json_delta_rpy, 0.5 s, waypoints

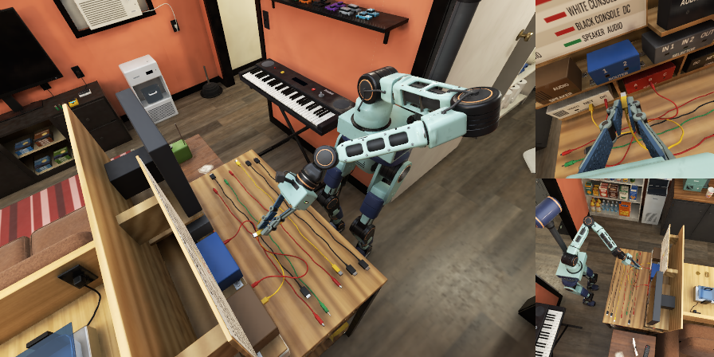R 622 102 198, 76 -12 -65, -15 -99 1, 13. Base. Camera 800 487 889, -32 -58 -74, -80 59 -11

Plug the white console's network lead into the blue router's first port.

{"arm": {"position": {"x": 66.4, "y": 19.3, "z": -11.7}, "rotation": {"roll": 0.1, "pitch": -0.8, "yaw": 7.4}, "grip": 0.00}}
